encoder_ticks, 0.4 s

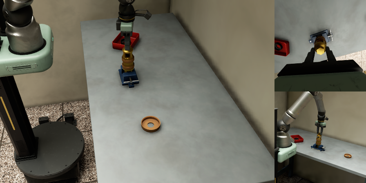R joints 51 32 44 114 -30 46 -156, 481 -123 179, -1 0 -100, -23 -97 0, 38. Torso joints 550. Camera 306 -1209 833, 15 75 -64, 98 -20 0
2627,2411,2548,3346,1704,2576,274,38,550

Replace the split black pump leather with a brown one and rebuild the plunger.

2630,2412,2552,3346,1700,2577,260,0,550
